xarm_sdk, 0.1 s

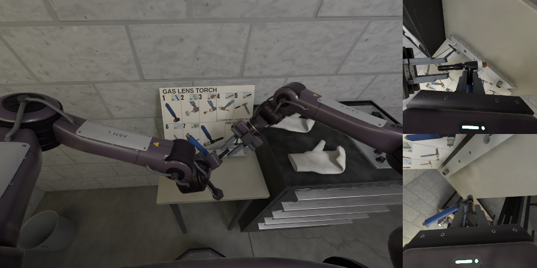R 474 -120 159, -22 69 -70, -49 -69 -53, 26. L 459 -58 135, 68 -32 -66, -18 80 -57, 13. Base. Camera 135 -6 651, 66 -4 -75, -6 -100 0
right.set_servo_cartesian([474.1, -120.4, 159.2, -142.6, 28.9, -14.7])
right.set_gripper_position(202)
left.set_servo_cartesian([458.7, -58.0, 135.0, -138.9, 29.2, -144.0])
left.set_gripper_position(97)
base.move(0.0, 0.0, 0.0)

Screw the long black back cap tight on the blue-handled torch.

right.set_servo_cartesian([474.1, -120.5, 159.3, -142.6, 28.8, -14.8])
right.set_gripper_position(1)
left.set_servo_cartesian([458.7, -57.9, 135.4, -138.9, 29.3, -144.0])
left.set_gripper_position(2)
base.move(0.1, 0.0, 0.0)
